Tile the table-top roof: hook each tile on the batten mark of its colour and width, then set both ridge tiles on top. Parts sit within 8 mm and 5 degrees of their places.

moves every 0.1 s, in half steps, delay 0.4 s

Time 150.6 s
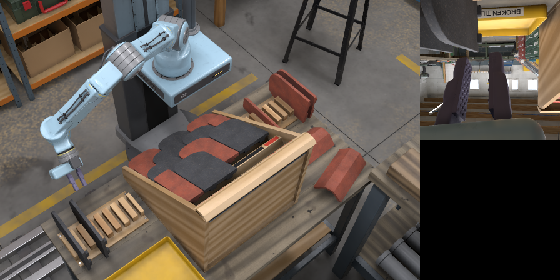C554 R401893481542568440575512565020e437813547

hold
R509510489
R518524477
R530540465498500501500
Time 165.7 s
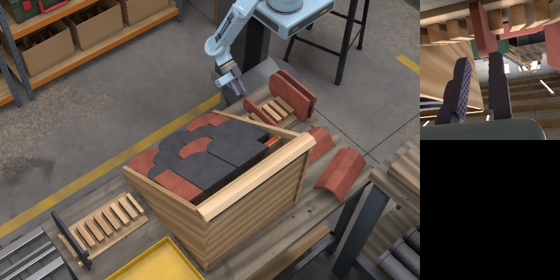C554 R541914606552557436577501563020e552813646

R522522476
R532534462e525530473
R537540454
R536536456
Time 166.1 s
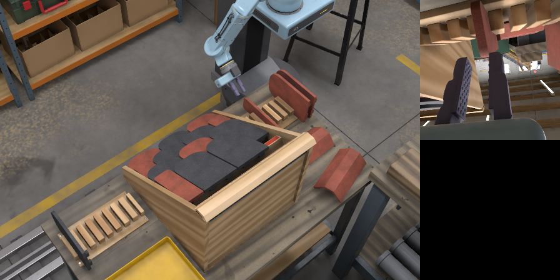C554 R541914606552557436578501563020e552813646

R525526468
R509514482
R499504490
hold
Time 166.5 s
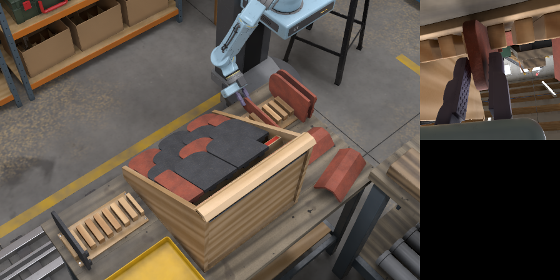C554 R549923596552557436578500563020e557821640

hold
R498500501500500500480
hold
hold
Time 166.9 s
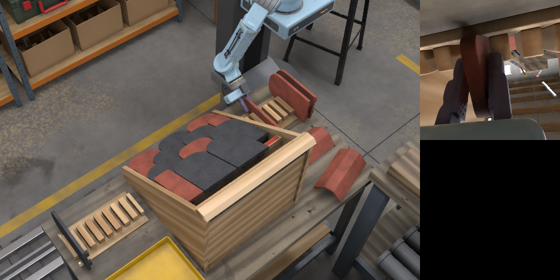C554 R550924593551557436578500563020e558822639

hold
hold
hold
hold
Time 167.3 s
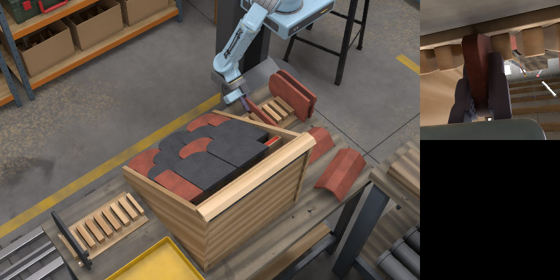C554 R550924593552557436578500563011e558823639

hold
R500482500
R500458500
R500430500
R492412503494500502500
R477408506489502510500e515432533
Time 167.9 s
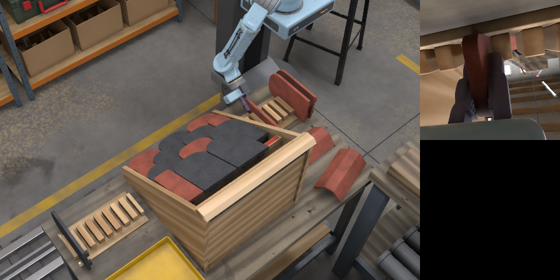C554 R550924593551557436578500563010e558823639

R459410509480502517500e511438534
R448416509474504523500
R444422504473504526500
R448426490473504526500
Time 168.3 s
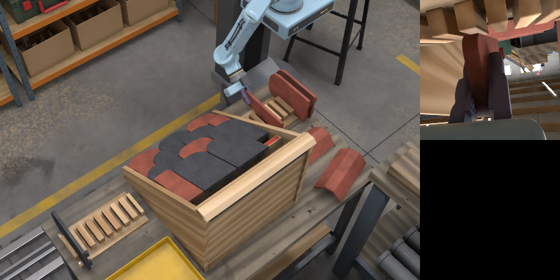C554 R549911594551558436578501563010e560812644

R450428477471504527500
R457434460471504527500
R460436444473504526500
R466440425473504526500
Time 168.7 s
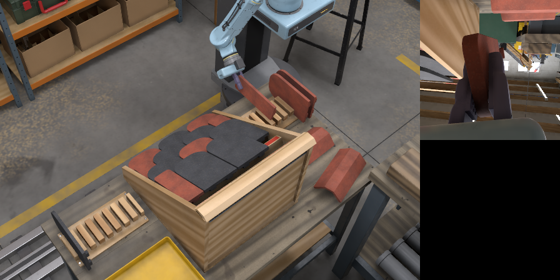C554 R539893595540554426577524559010e562799651

R470442415473504526500e515514482
R473446408473504526500
R473444401472502528500
R472446404471504527500
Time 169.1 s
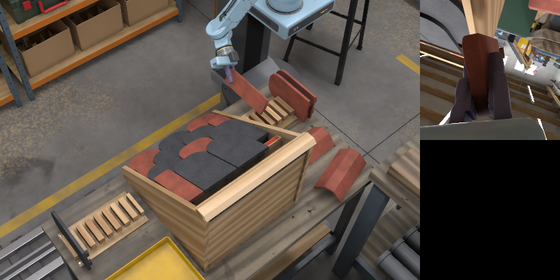C554 R528877585526543414570553547010e564795654

R475444405473504526500
R477448406473504526500
R481452411471504527500
R492464420471504527500
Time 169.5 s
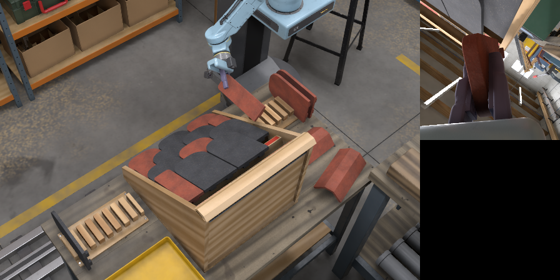C554 R523867567517531407559572535010e566799650

R507478432472504528500
R527498449471504527500
R544516462471504527500e528546472
R560534478473504526500e539544472
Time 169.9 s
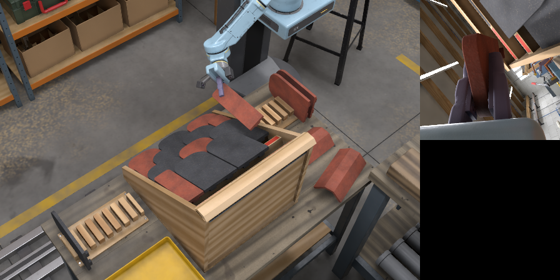C554 R518855547510515402544588518010e566807644

R568546490476502523500
R552546493484502514500
R531540492492502507500
R513522494497500503500
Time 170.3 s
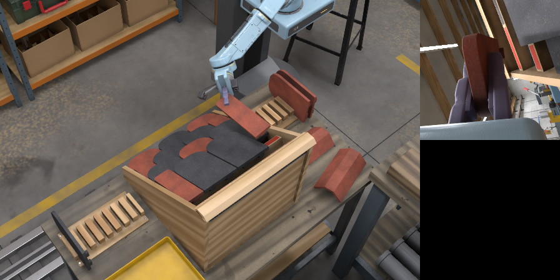C554 R525855535506493400522597495010e572820637

hold
hold
R500498500
hold
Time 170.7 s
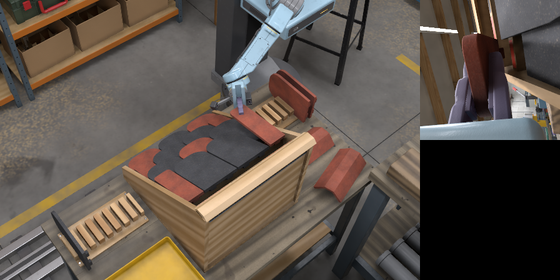C554 R534864533505485401513598485010e576825634

R500504500497500499500
R501512502497498499500
R499518503
R497516503
R497512505497500499500
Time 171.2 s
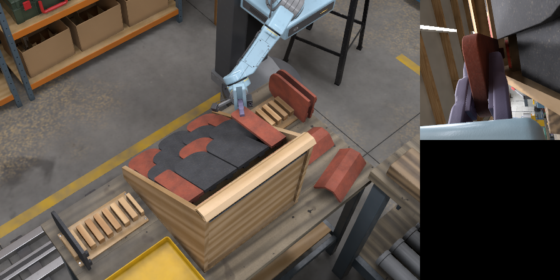C554 R535864533505484401512598485010e576826634

R496508508
hold
hold
hold
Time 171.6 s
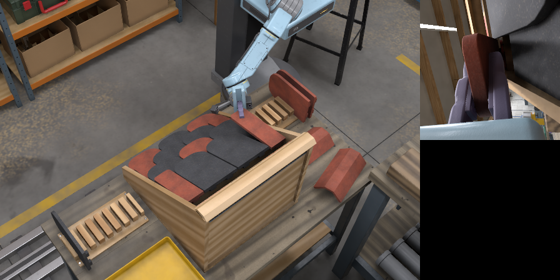C554 R534868534506484402513598485010e575828633

hold
hold
R499500503
hold
hold
R499500503500500500510
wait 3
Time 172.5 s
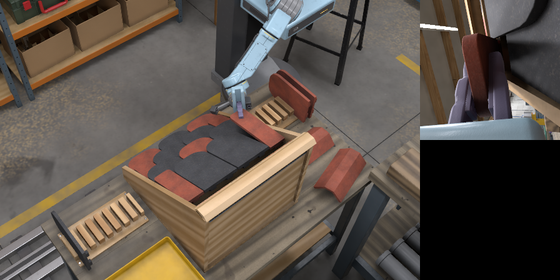C554 R534869534506483402513598484010e574828633

R499502503501500502500
R496512506506500504500
R491526511511500507500
R487540517515500512500
R482548523518500515500
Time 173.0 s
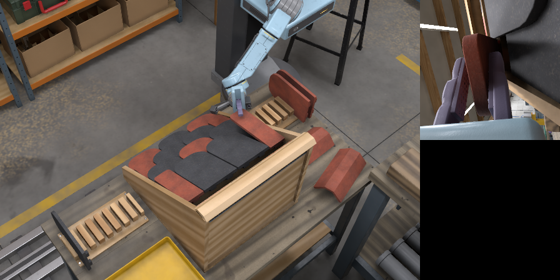C554 R534869535506483402513598484020e574828633

R480546528515500512500
R477536533510500505500
R485520543509500497500
R499506555513502489500
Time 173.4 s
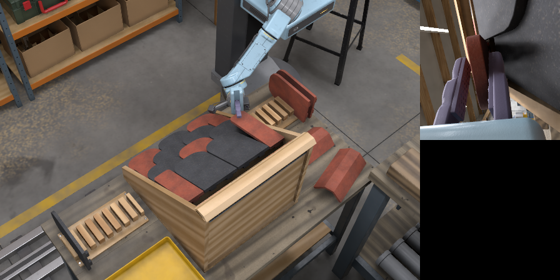C554 R532876537507492401505600493020e574830633

R519500570519502481500
R535500581523502475500
R549500585527502472500
R556504580527502472500e539430529
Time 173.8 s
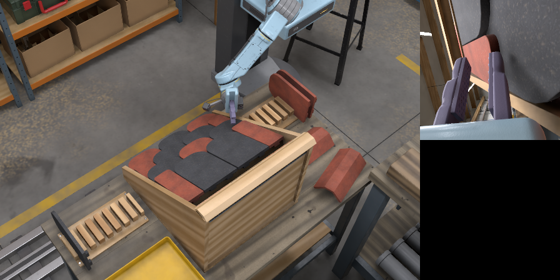C554 R528882544507500400503600500020e572829633

R564508578528502470500
R570510578528504470500
R572510577528504472500
R572512577528502472500
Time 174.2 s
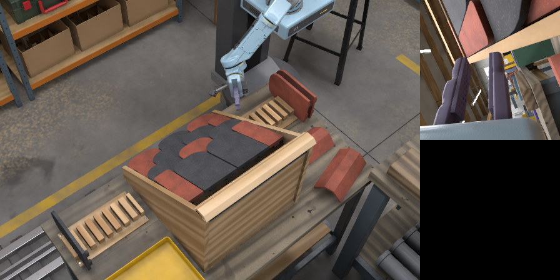C554 R534882561506515401519597516020e577813639

R571510575527502472500
R571510575527502472500
R574510577528502472500e527456537
R569510574528502472500e525460536
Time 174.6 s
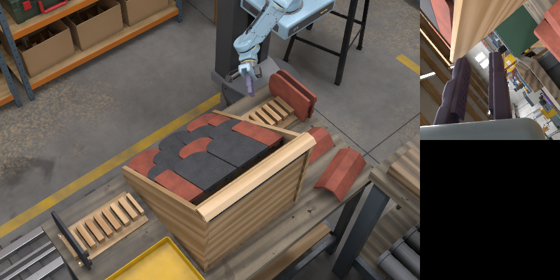C554 R550884580509535407542584536020e586797648

R564510571528502472500
R552512567528502472500
R536516558527502472500
R526518552528502472500
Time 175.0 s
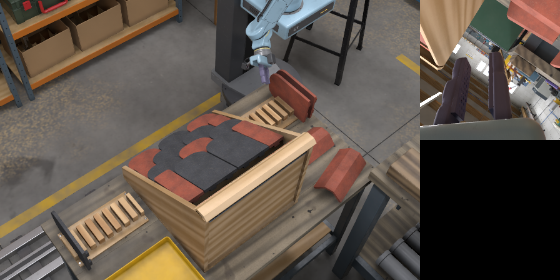C554 R565887597517550415558565550020e591787656

R513520544528502472500
R500522538527502472500
R490524533527502472500
R484522528525504475500
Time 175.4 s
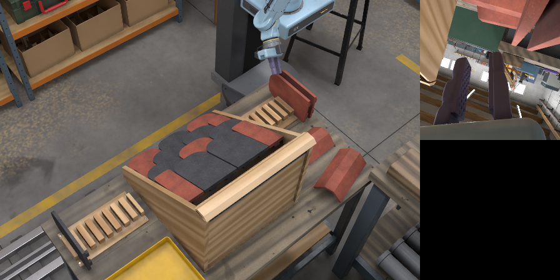C554 R574889609525561425569544558020e590783661

R487516519521502480500
R492512513515500487500
R496506508506500494500
R499502503
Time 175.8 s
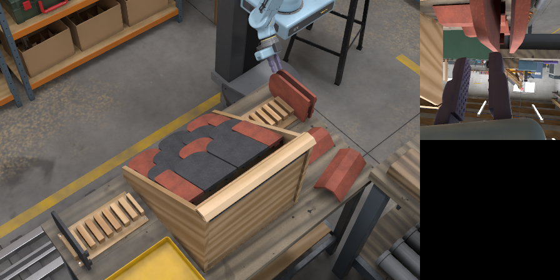C554 R575894618537568437576516563020e583783661

hold
hold
hold
hold
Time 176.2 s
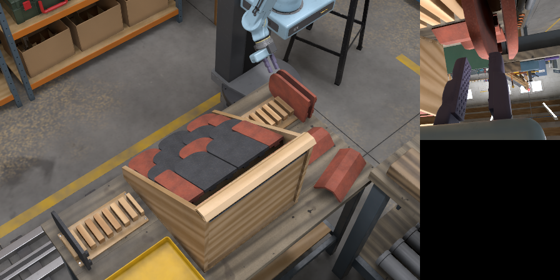C554 R572896621544571445578500563020e578784660

hold
R501500497
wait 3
R508512491
R516528480
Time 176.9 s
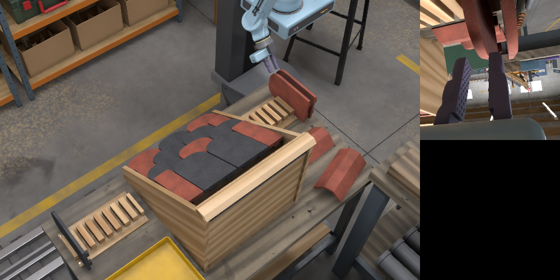C554 R573896621544571445578501563020e578784660

R527544466502500499500e518540458
R530550458
R530546463
R519532475
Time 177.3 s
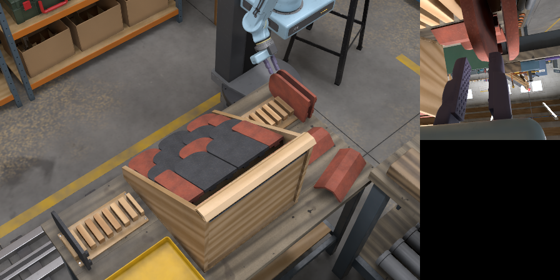C554 R575899619544571445578500563020e579787657

R508518485
R499506492
R495500497
hold
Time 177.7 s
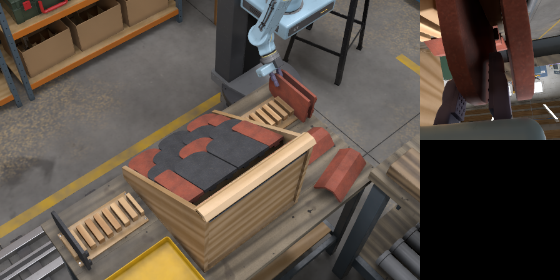C554 R580908612544571445578500563020e582794651

R499500498
R500498500500500500479
R500500500
R500500500
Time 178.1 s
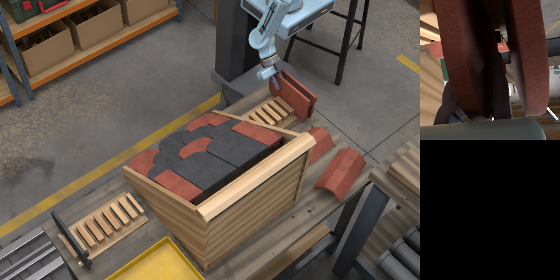C554 R580909610544571445578500563020e582796649

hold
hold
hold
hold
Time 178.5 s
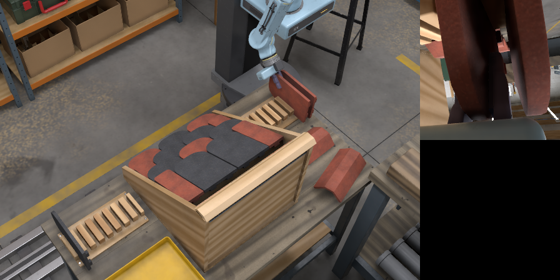C554 R580909610544571445578500563011e582796649

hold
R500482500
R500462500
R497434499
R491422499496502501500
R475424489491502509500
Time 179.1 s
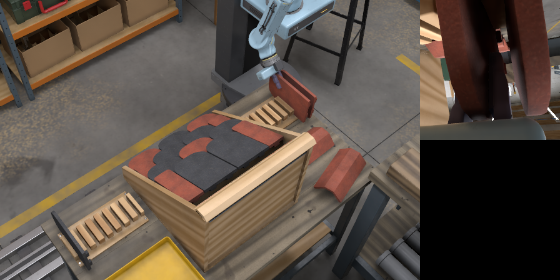C554 R580909610544571445578500563010e582796649

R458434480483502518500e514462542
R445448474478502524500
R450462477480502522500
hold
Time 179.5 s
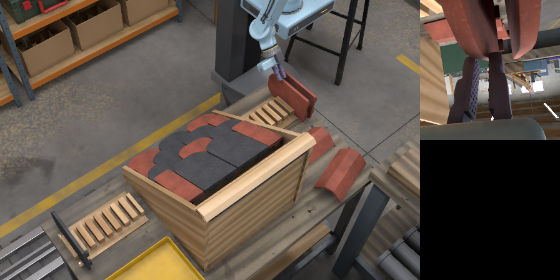C554 R578893609542570442578504562007e584783660

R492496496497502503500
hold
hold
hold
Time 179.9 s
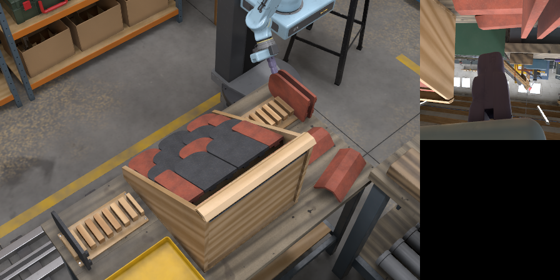C554 R568885605532567433577523559000e585780665

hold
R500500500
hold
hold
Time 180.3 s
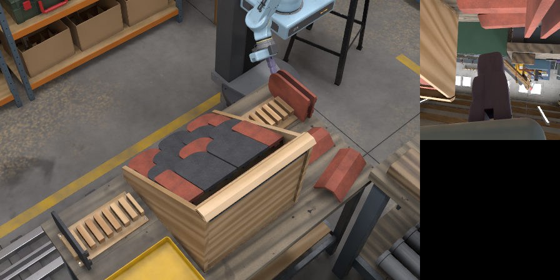C554 R568885605531567433578523559000e585780665

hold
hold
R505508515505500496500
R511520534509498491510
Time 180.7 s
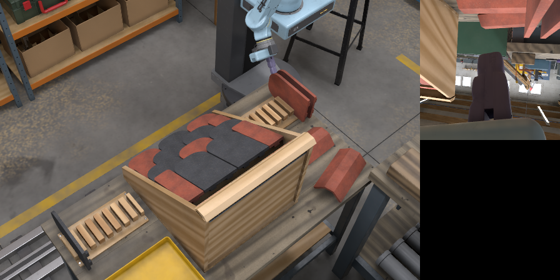C554 R568885605531567433578523559000e585780665

R517536558515498482507
R520548573518498479519
R515544563517498482500
R509534539512498485500
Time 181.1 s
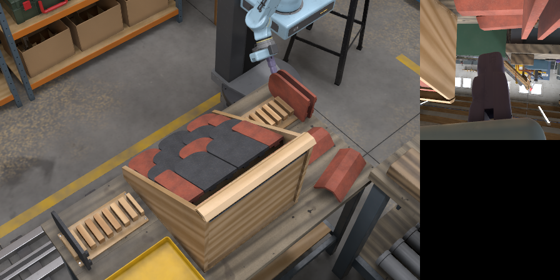C554 R569886607532568435578520559000e585780665

R503520516506498492500
hold
hold
hold
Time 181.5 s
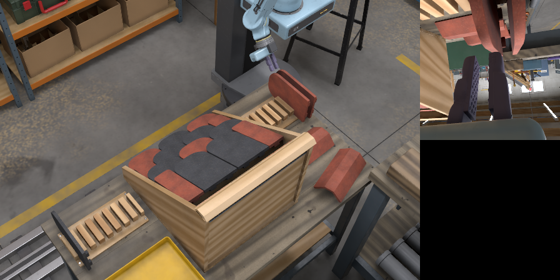C554 R572895620543571443579502562017e579783662

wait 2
R508512491
R516526480
R527542468
R531550460501500502500
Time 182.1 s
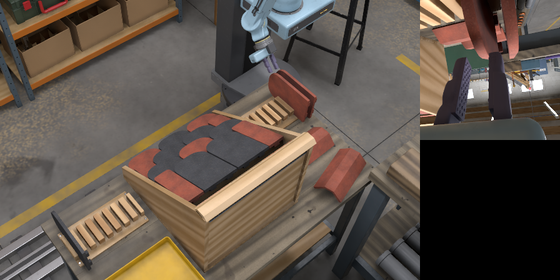C554 R572896621544570445578500562020e577785660

R528548463
R518534473e518532471
R508516485
R499506492
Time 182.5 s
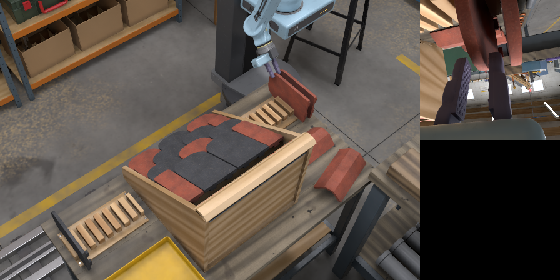C554 R576901617545570445578500562020e579789656

R495500497
hold
hold
R498498501500500500480
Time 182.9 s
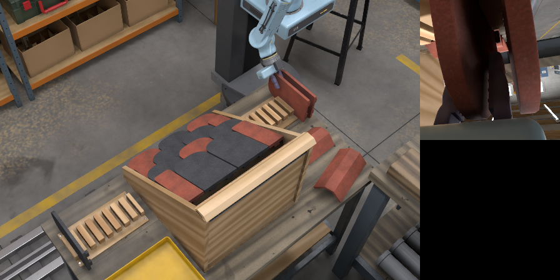C554 R580909611544571445578500563020e582796649

hold
R500500500
hold
hold
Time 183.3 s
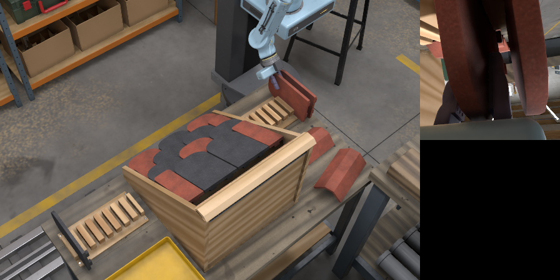C554 R580909611544571445578500562020e582796649

hold
hold
hold
R500482500
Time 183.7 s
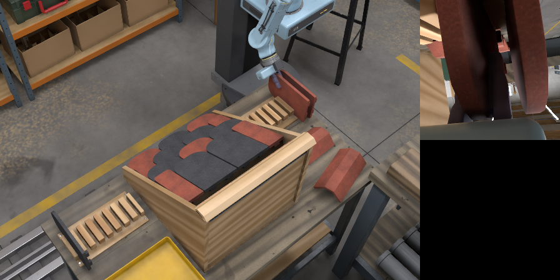C554 R580909611544571445578500563011e582796649

R498460501
R497430499498498501500
R489410497495500504500
R465414489487502511500
R438428478477504518500
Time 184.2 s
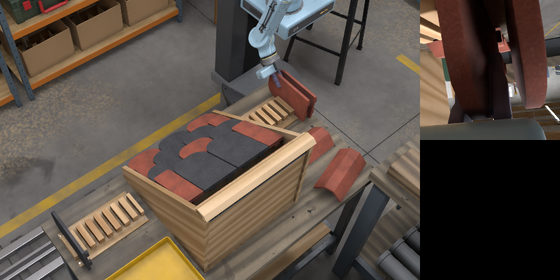C554 R579907611544572446578500562010e582795650

R420442470474504523500e493482523
R417446471472502524500e492490513
R416448469471502527500e489494510
R416448469471504527500
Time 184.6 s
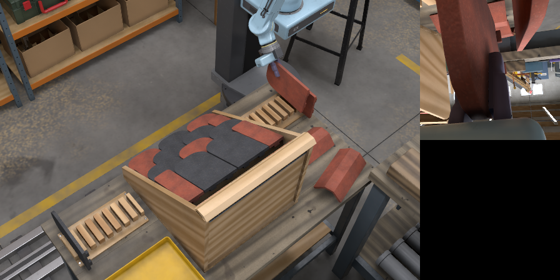C554 R572889608537571440578512561010e583781664

R421448465471504527500
R425448460471504527500
R437450449471504527500
R451452441473504526500
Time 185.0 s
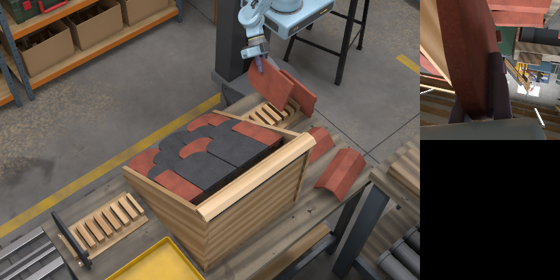C554 R554878601522563426575538555010e582779666

R463454426471504527500
R475456418471502527500
R485458406472502528500e522534459
R496458398471504527500
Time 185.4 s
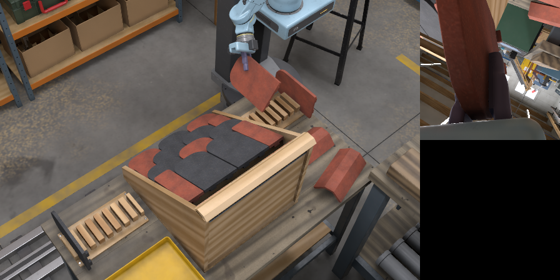C554 R542869592510552415567560544010e580780666

R501458394471504527500
R500458399471502527500
R501460396471502527500
R505466395471504527500
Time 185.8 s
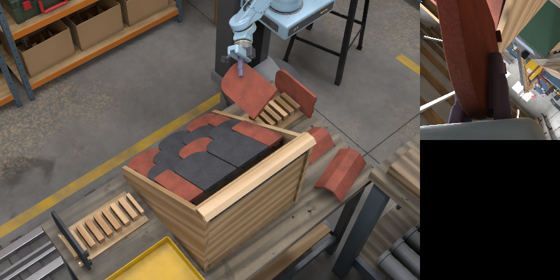C554 R536860574498535406553580529010e583785659

R508474398471504527500
R509482396472502528500
R515496398471502527500
R523508404472502524500
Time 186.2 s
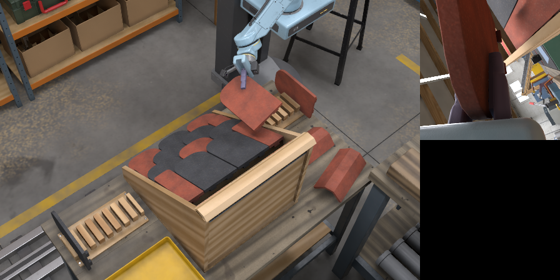C554 R537851548490512401534594508010e589798647

R528516427480502517500
R525518456
R515508482
hold
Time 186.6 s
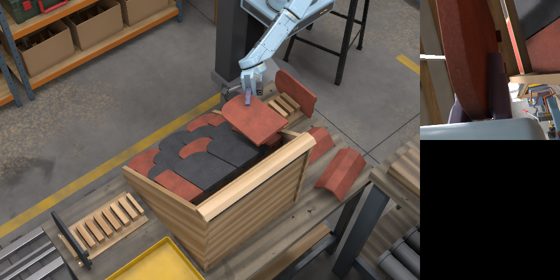C554 R539849527488491401515598489010e590818635

hold
R501496502496500499500
hold
R500498500
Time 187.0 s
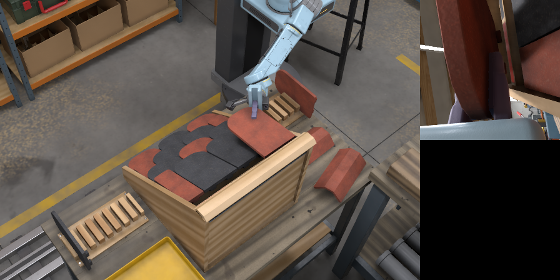C554 R543852521487488402512598486010e591825633

R501498497496498499500
R508498491
R514498485496498499500
R518498479
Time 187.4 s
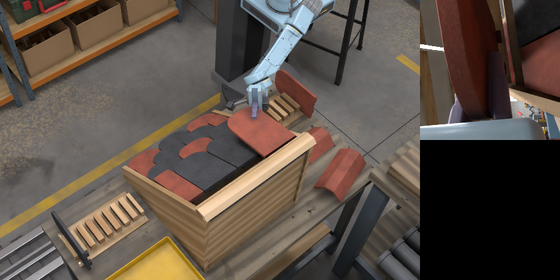C554 R543852521487487402512598485010e591826633

R516498478
R512504485496500501500
R507512496
R500516500
